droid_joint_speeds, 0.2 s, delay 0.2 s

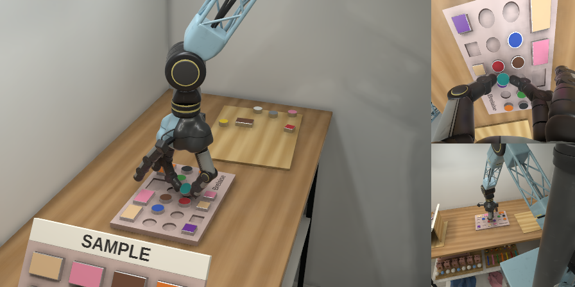R joints -9 46 -2 102 2 33 34, 723 95 47, -1 0 -100, 89 -46 0, 23, tips 0 -24 176, 30 110 169, 0 22 178, -30 106 170. Torso joints 532. Camera 583 1146 694, 7 -89 -46, -100 -9 3

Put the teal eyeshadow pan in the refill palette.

[0.11, 0.01, 0.27, -0.08, -0.09, 0.05, -0.44, 0.94, 0.000, 0.000, 0.000, 0.000, 0.000, 0.000, 0.000, 0.000, 0.000, 0.000, 0.000, 0.000, 0.000]
